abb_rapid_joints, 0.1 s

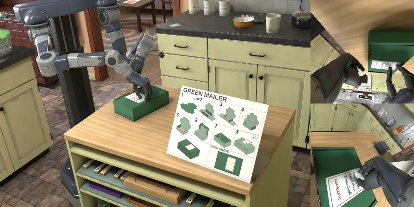R joints 13 77 -85 63 74 -51 3, 610 43 86, 1 1 -100, 68 73 1, 16, tips 15 32 124, 21 64 125, 4 62 125, -12 63 121, -27 65 109. L joints 11 20 -5 107 51 -105 156, 476 74 127, 57 -81 -14, 39 12 91, 4, tips 15 -33 124, 15 -61 126, 6 -43 75, -10 -41 66, -21 -39 59. Torso joints 602. Base. Camera 1991 -818 885, -74 49 -46, 59 80 -9
T_ROB_R: MoveAbsJ [12.7,77.2,-84.6,62.7,74.4,-51.1,3.2], vmax, fine, tool0;
T_ROB_R: g_MoveTo 15.9;
T_ROB_R: Set_thumb [15.2,31.9,124.2];
T_ROB_R: Set_index [20.8,63.6,125.4];
T_ROB_R: Set_middle [4.0,61.8,125.2];
T_ROB_R: Set_ring [-12.3,62.8,121.4];
T_ROB_R: Set_little [-27.3,64.8,109.3];
T_ROB_L: MoveAbsJ [10.9,19.6,-5.0,106.7,51.5,-105.2,155.7], vmax, fine, tool0;
T_ROB_L: g_MoveTo 3.7;
T_ROB_L: Set_thumb [15.5,-33.4,124.3];
T_ROB_L: Set_index [15.4,-60.9,125.7];
T_ROB_L: Set_middle [6.5,-43.2,74.5];
T_ROB_L: Set_ring [-9.9,-40.7,65.6];
T_ROB_L: Set_little [-21.1,-38.8,59.4];
Set_torso [602.0];
Set_base [0.0,0.0,0.0];

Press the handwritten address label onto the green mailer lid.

T_ROB_R: MoveAbsJ [12.5,77.0,-84.9,62.3,74.4,-51.3,3.0], vmax, fine, tool0;
T_ROB_R: g_MoveTo 16.9;
T_ROB_R: Set_thumb [15.1,31.9,124.3];
T_ROB_R: Set_index [20.7,62.4,125.3];
T_ROB_R: Set_middle [3.9,64.0,126.5];
T_ROB_R: Set_ring [-12.3,62.7,121.5];
T_ROB_R: Set_little [-27.1,64.9,109.1];
T_ROB_L: MoveAbsJ [12.3,16.6,-3.0,114.0,48.9,-105.0,161.9], vmax, fine, tool0;
T_ROB_L: Set_thumb [15.4,-33.3,124.3];
T_ROB_L: Set_index [15.0,-61.5,125.7];
T_ROB_L: Set_middle [6.5,-43.2,74.6];
T_ROB_L: Set_ring [-9.9,-40.7,65.5];
T_ROB_L: Set_little [-20.8,-38.8,59.4];
Set_base [0.0,0.1,0.0];
